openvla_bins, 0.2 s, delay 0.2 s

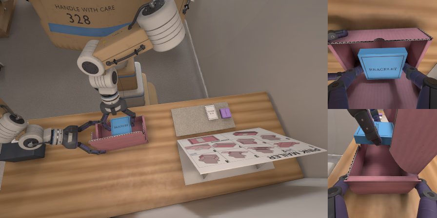R -267 120 703, 80 10 59, 17 91 -38, 111, tips 0 -64 147, 0 64 148. L -176 70 666, 3 71 70, 97 -18 14, 74, tips 0 47 146, 0 -44 147. Base. Camera 754, 7 -38 -92

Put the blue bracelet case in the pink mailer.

128 128 128 128 128 128 194 128 128 128 128 128 128 126 138 151 128 128 128 120 128 128 128 128 128 128 128 128 128
